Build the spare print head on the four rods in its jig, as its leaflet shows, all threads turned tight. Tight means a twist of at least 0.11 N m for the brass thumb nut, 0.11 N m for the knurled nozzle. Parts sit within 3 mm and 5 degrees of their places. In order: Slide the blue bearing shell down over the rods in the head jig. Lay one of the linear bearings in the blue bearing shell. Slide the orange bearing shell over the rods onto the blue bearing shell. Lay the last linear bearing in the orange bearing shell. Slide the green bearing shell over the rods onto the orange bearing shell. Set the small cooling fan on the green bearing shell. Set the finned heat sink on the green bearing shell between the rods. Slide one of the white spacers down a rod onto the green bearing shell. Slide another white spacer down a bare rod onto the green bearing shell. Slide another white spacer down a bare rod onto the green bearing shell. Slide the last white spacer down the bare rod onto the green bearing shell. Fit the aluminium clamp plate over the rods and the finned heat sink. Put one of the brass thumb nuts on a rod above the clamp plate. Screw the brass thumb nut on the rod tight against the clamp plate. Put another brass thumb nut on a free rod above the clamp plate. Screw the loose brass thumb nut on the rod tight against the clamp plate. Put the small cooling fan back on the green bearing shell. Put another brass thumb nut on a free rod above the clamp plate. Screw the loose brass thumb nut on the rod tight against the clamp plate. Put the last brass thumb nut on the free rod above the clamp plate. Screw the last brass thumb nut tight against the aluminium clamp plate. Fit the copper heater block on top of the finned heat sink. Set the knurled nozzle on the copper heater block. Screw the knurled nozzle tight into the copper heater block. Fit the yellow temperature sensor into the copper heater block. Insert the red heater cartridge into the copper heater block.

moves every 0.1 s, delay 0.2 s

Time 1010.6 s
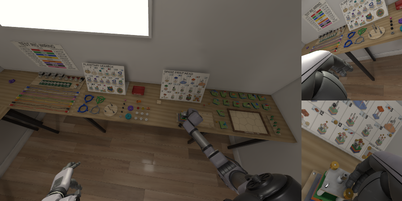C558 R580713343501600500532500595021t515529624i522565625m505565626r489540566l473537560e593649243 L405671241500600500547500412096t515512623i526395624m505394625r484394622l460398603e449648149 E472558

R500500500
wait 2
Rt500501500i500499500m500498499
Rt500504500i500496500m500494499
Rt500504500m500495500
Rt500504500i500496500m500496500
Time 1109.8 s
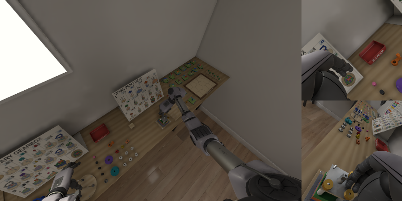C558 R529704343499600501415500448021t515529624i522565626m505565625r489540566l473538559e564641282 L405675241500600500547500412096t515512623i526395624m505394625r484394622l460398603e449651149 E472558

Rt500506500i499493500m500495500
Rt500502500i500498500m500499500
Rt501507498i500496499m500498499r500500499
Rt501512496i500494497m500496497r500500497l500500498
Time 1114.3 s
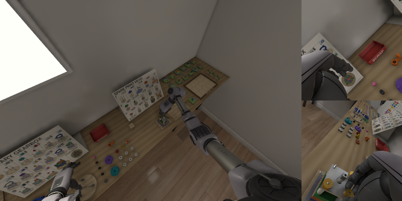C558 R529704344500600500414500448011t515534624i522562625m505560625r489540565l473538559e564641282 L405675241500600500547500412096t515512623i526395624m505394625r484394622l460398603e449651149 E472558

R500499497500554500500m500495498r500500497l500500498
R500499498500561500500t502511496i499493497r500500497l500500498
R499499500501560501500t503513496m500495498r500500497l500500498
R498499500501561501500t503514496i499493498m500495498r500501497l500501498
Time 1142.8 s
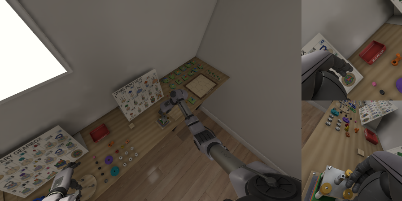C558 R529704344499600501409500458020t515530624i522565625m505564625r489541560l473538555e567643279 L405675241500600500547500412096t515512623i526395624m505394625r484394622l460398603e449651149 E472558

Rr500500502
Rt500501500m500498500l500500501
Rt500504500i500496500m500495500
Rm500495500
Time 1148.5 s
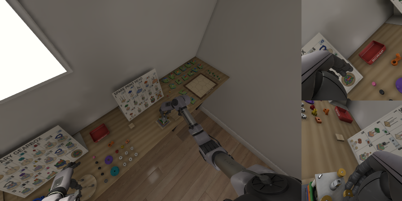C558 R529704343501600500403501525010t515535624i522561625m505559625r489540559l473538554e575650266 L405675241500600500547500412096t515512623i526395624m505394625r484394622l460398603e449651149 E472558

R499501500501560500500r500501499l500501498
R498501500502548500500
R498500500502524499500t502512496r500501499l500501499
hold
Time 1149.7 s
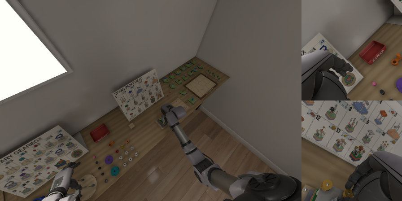C558 R529704343501600501447500585012t515533624i522563625m505559625r488542556l472540551e566657245 L405675241500600500547500412096t515512623i526395624m505394625r484394622l460398603e449651149 E472558

R501499500500445501500t500497500i500503500m500504500
R500499500499445501500i500502500
R500499500499444501500
R501501501499445500500t500499500i500499500m500502500r500499503l500499502
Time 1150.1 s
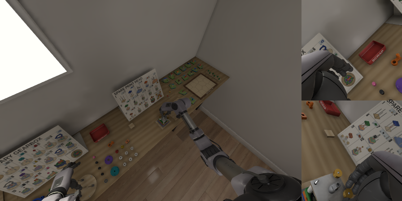C558 R529704343501600501402501521017t515531624i522565625m505562625r488542556l472540551e576652261 L405675240500600500547500412096t515512623i526395624m505394625r484394622l460398603e449651149 E472558

R501502501499458500500t500499500r500499505l500499504
R499500500499478501500r500499505l500499504
R501500499499494500500t500499500r500499505l500499505
Rr500499505l500499504
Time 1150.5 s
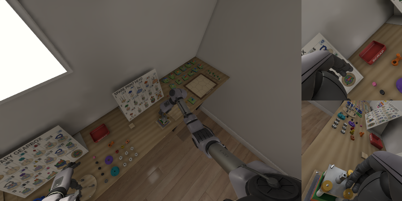C558 R529704344499600501411500455020t515530624i522565625m505565625r488541560l473539554e567643279 L405675241500600500547500412096t515512623i526395624m505394625r484394622l460398603e449651149 E472558

Rt500499500l500499503
Ri500501500
Rr500500501l500500501
Rt500503500i500496500m500496500l500500501
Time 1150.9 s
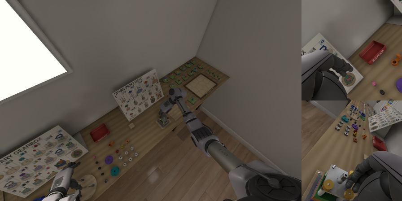C558 R529704343499600500412499453021t515529624i522565625m505565625r489540565l473538559e566642281 L405675241500600500547500412096t515512623i526395624m505394625r484394622l460398603e449651149 E472558

Rt500504500m500495500
Rt500504500i500495500m500495500
Rt500504500i500499500m500494500
Rt500504500i500501500m500500499
Rt501506498i500495499m500496498
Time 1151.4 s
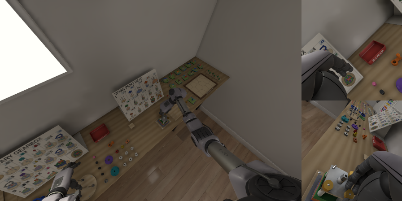C558 R529704343499600500412499453014t515532624i522561626m505561626r489540566l473538559e565642281 L405675241500600500547500412096t515512623i526395624m505394625r484394622l460398603e449651149 E472558

Rt502519493i499488496m500490495r500500498l500500498
Rt503529486i499483493m500484492r500500497
Rt504530486m500484492r500500497l500500497
Rt503524490i499488496m500487494r500500497
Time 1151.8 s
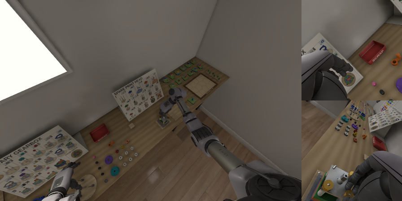C558 R529704343499600500412499453010t515535624i522559625m505559625r489540565l473538559e565642281 L405675241500600500547500412096t515512623i526395624m505394625r484394622l460398603e449651149 E472558

Rt503523490i499489496m500486493r500500497l500500498
Rr500500497l500500498
Rr500501497l500500498
hold
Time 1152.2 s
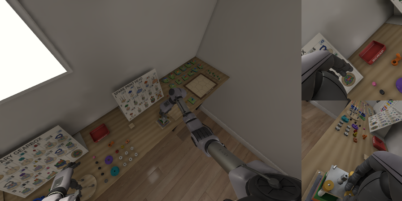C558 R529704343499600500412499453008t515536623i521558625m505559625r489540561l473538556e565642281 L405675241500600500547500412096t515512623i526395624m505394625r484394622l460398603e449651149 E472558

Rr500501498l500501498
R500500500500502500500
R500501500500510500500t502523490r500501498l500501498
R500501500500517500500
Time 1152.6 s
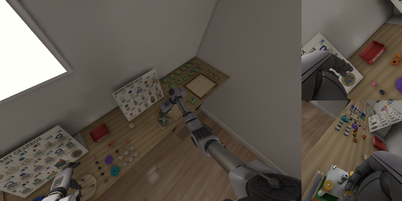C558 R529704343499600500412499453008t515536623i521558625m505559625r488541558l473538554e565642281 L405675241500600500547500412096t515512623i526395624m505394625r484394622l460398603e449651149 E472558

R500501499500520500500
R500501499500520500500t503526489i499487495m500485493r500501499l500501499
R500501499500521500500t504529486i499485494m500483491
R500501499500520500500t504533483i499483493m500481490l500501499
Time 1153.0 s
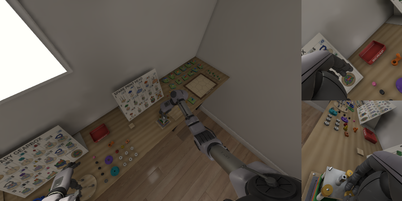C558 R529704343499600500405500469008t515536623i521558625m505559625r488542556l473539552e570645276 L405675241500600500547500412096t515512623i526395624m505394625r484394622l460398603e449651149 E472558

R500501500500521500500
R500501500500520500500t505533483
R500501500501520500500
R500501500501520500500
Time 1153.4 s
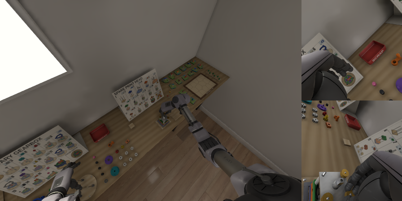C558 R529704343499600500400499503007t514536623i521558625m505559625r488543555l472540551e575649268 L405675241500600500547500412096t515512623i526395624m505394625r484394622l460398603e449651149 E472558

R500501500500520500500
R500501500500520499500
R500501500500520499500
R500501499500520500500
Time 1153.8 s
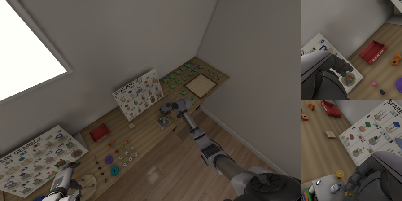C558 R529704343499600501404499529007t514536623i521558625m505559625r488543555l472540551e577652261 L405675241500600500547500412096t515512623i526395624m505394625r484394622l460398603e449651149 E472558

R500501500500521500500
R500501500500521499500
R499501500500521499500
R500501500500520499500
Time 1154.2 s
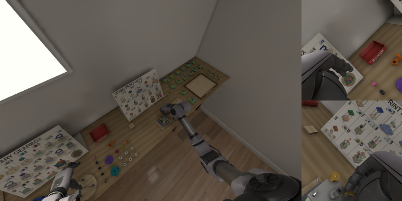C558 R529704343499600500419499559007t514536623i521557625m505560625r488543555l472540551e575654253 L405675241500600500547500412096t515512623i526395624m505394625r484394622l460398603e449651149 E472558

R500501500500521500500t507533483i499485493m500480488
R500502500500519500500
R500502499500514499500
R500501500500509499500
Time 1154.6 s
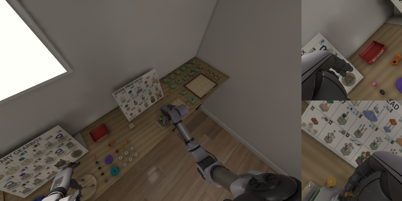C558 R529704343500600500441499581007t512536623i521557624m505560626r488543555l472540551e570656247 L405675241500600500547500412096t515512623i526395624m505394625r484394622l460398603e449651149 E472558

R500500500500497500500t510533483i499486494m500478488
hold
hold
hold
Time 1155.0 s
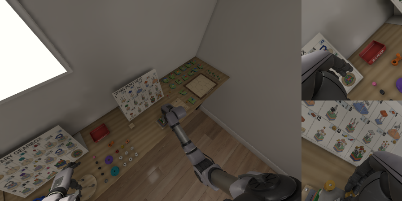C558 R528704343500600500450500587007t512536623i521556624m505560625r488543555l472540551e567657246 L405675240500600500547500412096t515512623i526395624m505394625r484394622l460398603e449651149 E472558

hold
Rt506525489i499490496m500485493
Rt501508498i500497499m500496498
Rt499500500i500501500m500501500
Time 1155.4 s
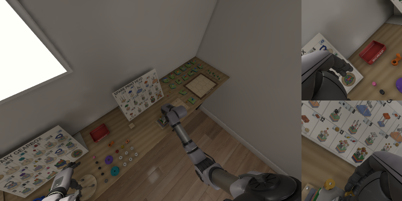C558 R529704343500600500448500585007t514536623i521557624m505559625r488543555l472540551e568657246 L405675241500600500547500412096t515512623i526395624m505394625r484394622l460398603e449651149 E472558

Rt500500499
Rt501500500m500501500
Rt501500500i500501500
Rt501498500i500503500m500503500
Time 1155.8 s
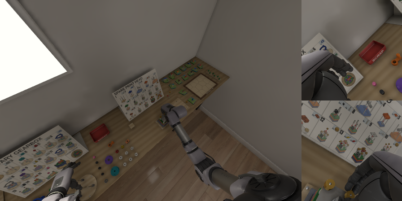C558 R529704343500600500448500585012t513533624i521558625m505561625r488543555l472540551e568656246 L405675241500600500547500412096t515512623i526395624m505394625r484394622l460398603e449651149 E472558

Rt501495500i501506500m500505500r500498503l500499503
Rt501495500i501507500m500503500r500499505l501498505
Rt501498500i500504500r500499505l501498506
Ri500501501r500499506l500499505
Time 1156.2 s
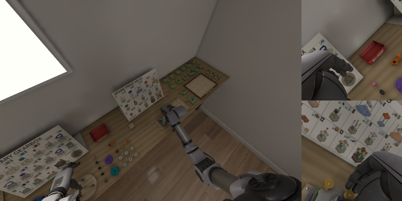C558 R529704343500600500448500585020t514529624i522563625m505565625r488542557l472539552e568657246 L405675241500600500547500412096t515512623i526395624m505394625r484394622l460398603e449651149 E472558

Rr500499505
Rr500499504l500500502
hold
Rt500500501l500500501
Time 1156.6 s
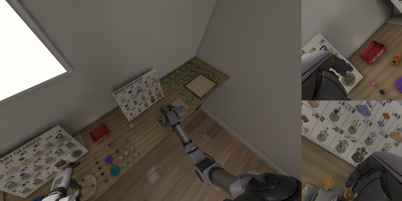C558 R529704343500600500448500585022t515528624i522566626m505565625r489541564l473538558e568656246 L405675241500600500547500412096t515512623i526395624m505394625r484394622l460398603e449651149 E472558

R500500500500494500500r500500501
R501499501500475500500
R502498501500455500500
R502497502499446500500
R501498501499444501500
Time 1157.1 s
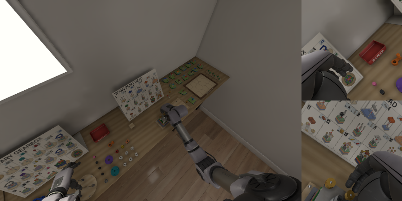C558 R529704343500600500435500576022t515529625i522565626m505565625r489540566l473538559e571656249 L405675240500600500547500412096t515512623i526395624m505394625r484394622l460398603e449651149 E472558

R501500501499444501500
R502502501499449501500
R500501501499469501500
R499500499499488501500
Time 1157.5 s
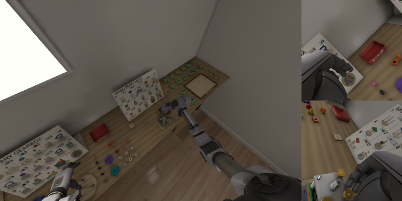C558 R529704343501600500400501507022t515528625i522565626m505565625r489540566l473538559e575649267 L405675241500600500547500412096t515512623i526395624m505394625r484394622l460398603e449651149 E472558

hold
hold
hold
Rt500503500i500497500m500498500
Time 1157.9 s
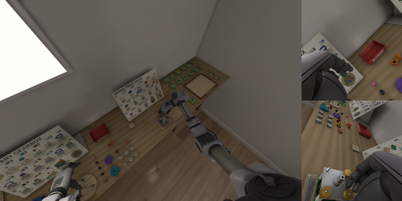C558 R529704343499600500402499479022t515528625i522565626m505565625r489540566l473538559e571646275 L405675241500600500547500412096t515512623i526395624m505394625r484394622l460398603e449651149 E472558

Rt500506500i499494500m500495500
Rt500506500i499494500m500495500
Rt500506500i499494500m500495500
Rt500501499i500498499m500495500
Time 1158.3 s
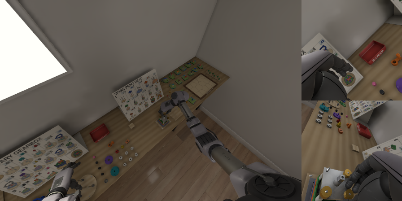C558 R529704343499600499402499479017t515531625i522563626m505563625r489540566l473538559e571646275 L405675241500600500547500412096t515512623i526395624m505394625r484394622l460398603e449651149 E472558

Rt500504499i500497499m500499500
Rt502519493i499489496m500493496r500500498l500500499
Rt504532487i499483494m500487493r500500497l500500497
Rt504529488i499484494m500488494r500500497
Rr500500497l500500498
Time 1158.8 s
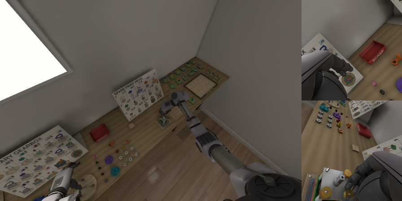C558 R529704343499600499402499480010t514534625i522560626m505559625r489540566l473538559e571646275 L405675241500600500547500412096t515512623i526395624m505394625r484394622l460398603e449651149 E472558

Rr500500497l500500498
Rr500500497l500500498
Rr500500497l500500498
hold
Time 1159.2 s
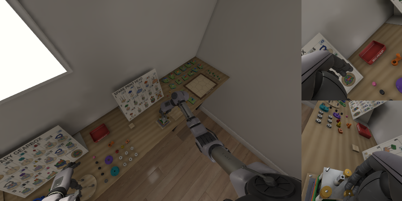C558 R529704343499600499402499480008t514536624i522560626m505558625r489540562l473538556e571646275 L405675241500600500547500412096t515512623i526395624m505394625r484394622l460398603e449651149 E472558

Rt505527488i499483493r500501497l500501498
R500500500500501500500
R500500500500507500500
R500500500500513500500r500501499l500501498
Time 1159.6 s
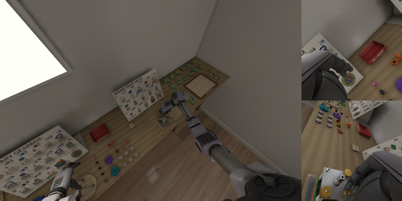C558 R529704343499600499402499480008t514536624i522560626m505558625r488541558l473538554e571646275 L405675241500600500547500412096t515512623i526395624m505394625r484394622l460398603e449651149 E472558

R500501500501516500500
R500501500501517500500
R500500500500517500500t506529487i499483493r500501499l500501500
R500500500500515500500t506531486i499482493m500488494l500501500
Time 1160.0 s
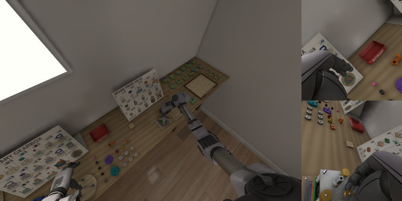C558 R529704343499600500400499495008t514536624i522559626m505558625r488542556l472539551e574648271 L405675241500600500547500412096t515512623i526395624m505394625r484394622l460398603e449651149 E472558

hold
R500500500500503500500
hold
hold
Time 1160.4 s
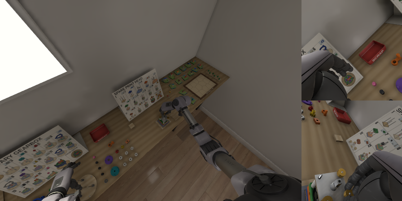C558 R529704343499600500401499515008t514536624i522559626m505558625r488543555l472540551e576650266 L405675240500600500547500412096t515512623i526395624m505394625r484394622l460398603e449651149 E472558

R500500500500505500500
R500500500500510500500
R500500500500512500500
R500500500501511500500
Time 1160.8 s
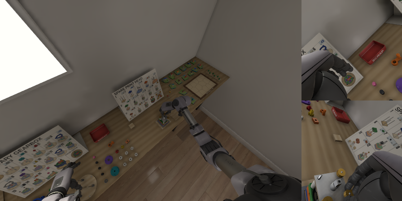C558 R529704343499600499402499518008t514536624i522560626m505558625r488543555l472540551e576650265 L405675241500600500547500412096t515512623i526395624m505394625r484394622l460398603e449651149 E472558

R499500500501507500500t507530486i498481492
hold
hold
Rt508534483i498479491m500486493
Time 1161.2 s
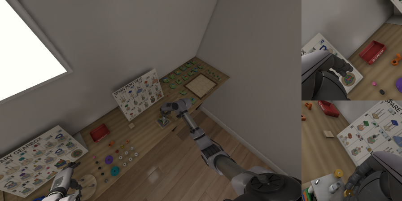C558 R529704343499600500405499533008t514536624i522560626m505558625r488543555l472540551e577651261 L405675240500600500547500412096t515512623i526395624m505394625r484394622l460398603e449651149 E472558

R500500500500501499500t508537481i498477490m500485492
R500500500500505499500t507537480
R500500500500509500500
R500501500500511500500
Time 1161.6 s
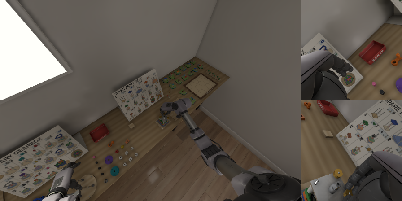C558 R529704343499600500406499533007t515536624i522560626m505557624r488543555l472540551e577652261 L405675241500600500547500412096t515512623i526395624m505394625r484394622l460398603e449651149 E472558

R499500500500511500500
R499500500500507500500
hold
R500501500
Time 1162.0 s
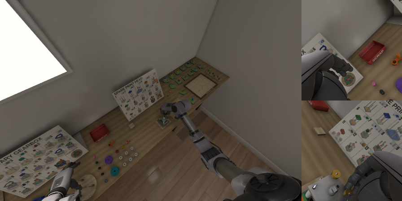C558 R529704343499600500412499547007t515536624i522560626m505557624r488543555l472540551e576653257 L405675241500600500547500412096t515512623i526395624m505394625r484394622l460398603e449651149 E472558

hold
R500500500500501500500
R500500500500505500500
R500500500500509500500
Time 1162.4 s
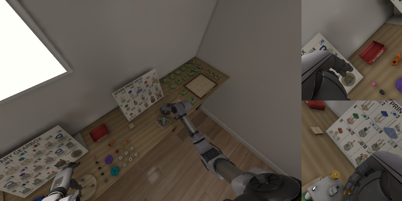C558 R529704343499600500413499549007t515536624i522560626m505557624r488543555l472540551e576653257 L405675241500600500547500412096t515512623i526395624m505394625r484394622l460398603e449651149 E472558

R499500500500511499500
R499500500500511499500
R499500500500507500500
Rt507534483i498478490m500488493
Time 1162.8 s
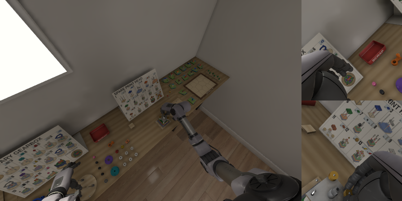C558 R529704343499600500420500560007t514536624i522560626m505557624r488543555l472540551e575654254 L405675241500600500547500412096t515512623i526395624m505394625r484394622l460398603e449651149 E472558

Rt508535482i498477490m500487493
Rt506528487i498480492m500490495
Rt506531485i498479491m500489495
R500500500500504500500t506534483i498477490m500488494
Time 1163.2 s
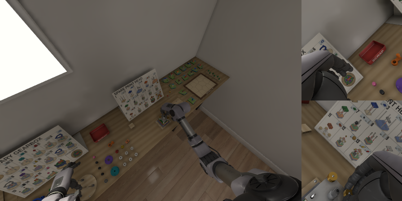C558 R529704343499600500422499563007t515536624i522560626m505557624r488543555l472540551e575654253 L405675241500600500547500412096t515512623i526395624m505394625r484394622l460398603e449651149 E472558

R500500500500510500500t507537481i498476489m500486493
R500500500500513500500
R500500500500514500500
R500500500500510500500
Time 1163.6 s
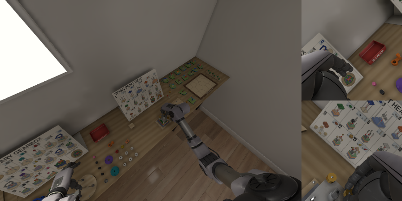C558 R529704343499600500428499570007t515536624i522560626m505557625r488543555l472540551e574655252 L405675241500600500547500412096t515512623i526395624m505394625r484394622l460398603e449651149 E472558

hold
hold
hold
Rt506530486i498480492m500489494
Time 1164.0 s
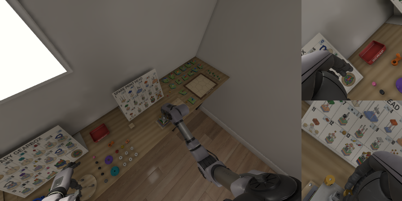C558 R529704343499600500436499577007t515536624i522560626m505557625r488543555l472540551e572656249 L405675241500600500547500412096t515512623i526395624m505394625r484394622l460398603e449651149 E472558

Rt502512496i499492497m500496498
Rt499500500i500501500m500501500
Rt499500500
Rt500500499i500501500m500501500
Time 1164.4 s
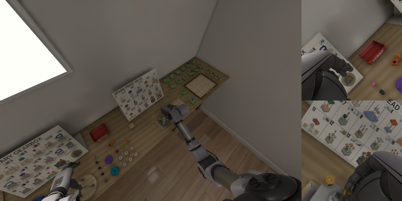C558 R529704343499600500436499577009t515535624i522560626m505557625r488543555l472540551e572656249 L405675241500600500547500412096t515512623i526395624m505394625r484394622l460398603e449651149 E472558

Rm500501500
Rt500499500i500502500m500503500
Rt500494500i501506499m500507500r500499503l500499502
Rt500493500m500508500r500499505l501498505
Ri500502500m500504501r500499505l501498506
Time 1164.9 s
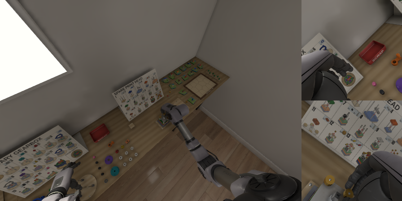C558 R529704343499600500436499577014t515533624i522563626m505561625r488543555l472540551e572656249 L405675241500600500547500412096t515512623i526395624m505394625r484394622l460398603e449651149 E472558

Rt500499500i500499500m500500501r500499505
Rt500501500i500498500r500499505l500499503
Rt500502500r500499504l500500502
Rr500499503
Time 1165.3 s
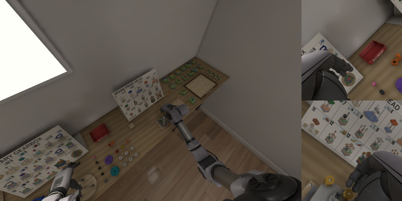C558 R529704343499600500436499577024t515527624i522566625m505566626r489541562l473538557e571656249 L405675241500600500547500412096t515512623i526395624m505394625r484394622l460398603e449651149 E472558

Rl500500501
hold
R500500500500489499500
R500498500500470499500
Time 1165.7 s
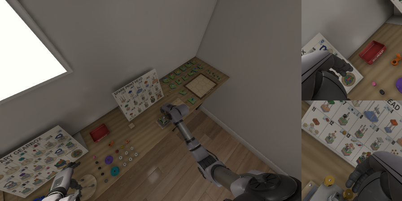C558 R529704343499600500436499577022t515528624i522565625m505565626r489540566l473538559e571656249 L405675241500600500547500412096t515512623i526395624m505394625r484394622l460398603e449651149 E472558

R501497501500455500500
R501497502500451501500
R500499501500450501500
R500502501499450501500
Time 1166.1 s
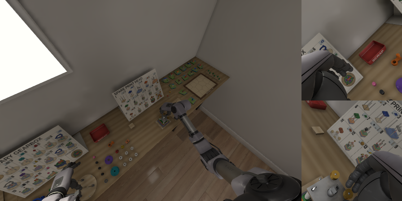C558 R529704343500600500408500540022t515529624i522565625m505565626r489540566l473538559e576653257 L405675241500600500547500412096t515512623i526395624m505394625r484394622l460398603e449651149 E472558

R500502501499460501500
R500500501499480501500
hold
hold
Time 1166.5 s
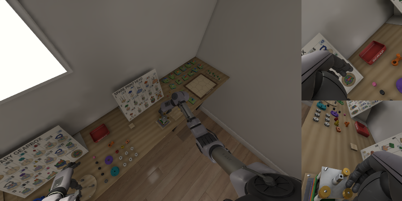C558 R529704344499600500402499479022t515529624i522565625m505565626r489540566l473538559e572646274 L405675241500600500547500412096t515512623i526395624m505394625r484394622l460398603e449651149 E472558

hold
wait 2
Rt500503500i500497500m500496499
Rt500504500i500495500m500494499
Rt500504500i500495500
